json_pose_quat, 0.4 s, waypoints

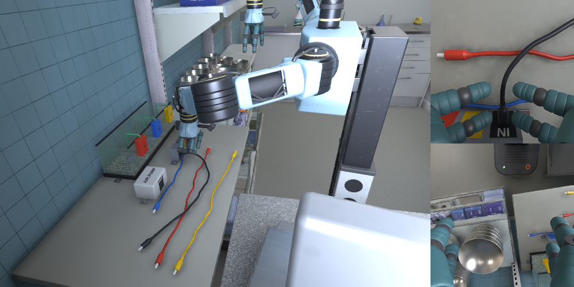R 317 -141 1245, 0 0 -100, 0 100 0, 112, tips 19 -66 131, 19 66 131, -19 66 131, -19 -66 131. L 449 218 941, 2 0 -100, -12 99 0, 20, tips 19 18 109, 19 -19 109, -19 -18 109, -19 18 109. Base. Camera 51 945 1465, 33 -79 -51, -93 -36 -5
{"right": {"position": [0.317, -0.141, 1.245], "rotation": [0.001, 0.000, -1.000, 0.000], "gripper": 0.112, "thumb": [0.019, -0.066, 0.131], "index": [0.019, 0.066, 0.131], "middle": [-0.019, 0.066, 0.131], "ring": [-0.019, -0.066, 0.131]}, "left": {"position": [0.449, 0.218, 0.941], "rotation": [0.010, -0.062, 0.998, -0.001], "gripper": 0.020, "thumb": [0.019, 0.018, 0.109], "index": [0.019, -0.019, 0.109], "middle": [-0.019, -0.018, 0.109], "ring": [-0.019, 0.018, 0.109]}, "base": [0.000, 0.000, 0.000]}

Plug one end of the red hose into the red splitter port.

{"left": {"position": [0.436, 0.209, 0.954], "rotation": [0.004, 0.096, 0.995, -0.004], "index": [0.019, -0.018, 0.109]}}
